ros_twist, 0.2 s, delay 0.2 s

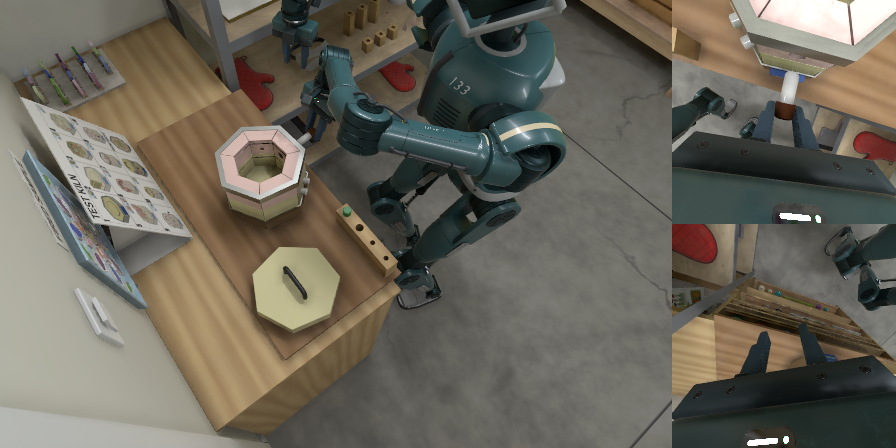R 399 -322 991, 7 8 -99, -83 56 -1, 40. L 391 -108 944, 30 17 -94, 50 -87 1, 25. Base. Camera 509 635 1872, -11 -44 -89, -98 21 2

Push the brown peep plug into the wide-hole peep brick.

right_twist: {linear: {x: 0.000, y: 0.000, z: 0.000}, angular: {x: 0.00, y: 0.00, z: 0.00}}
right_gripper: {position: 0.040}
left_twist: {linear: {x: 0.000, y: 0.002, z: -0.001}, angular: {x: 0.00, y: 0.00, z: 0.00}}
left_gripper: {position: 0.016}
cmd_vel: {linear: {x: 0.000, y: 0.000}, angular: {z: 0.00}}
